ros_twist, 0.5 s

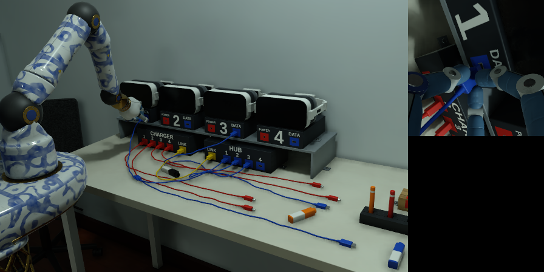R 662 159 135, 79 24 -57, 53 -74 42, 11, tips 0 -16 146, 7 4 142, -15 8 146. Base. Camera -526 -1036 612, 76 56 -33, 58 -81 -6

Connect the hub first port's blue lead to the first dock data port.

twist: {linear: {x: 0.016, y: -0.005, z: -0.001}, angular: {x: 0.00, y: 0.00, z: -0.10}}
gripper: {position: 0.000}
thumb: {thumb_x: 0.000, thumb_y: 0.001, thumb_z: -0.002}
index: {index_x: -0.002, index_y: -0.002, index_z: -0.002}
middle: {middle_x: 0.004, middle_y: -0.002, middle_z: -0.002}
cmd_vel: {linear: {x: 0.000, y: 0.000}, angular: {z: 0.000}}
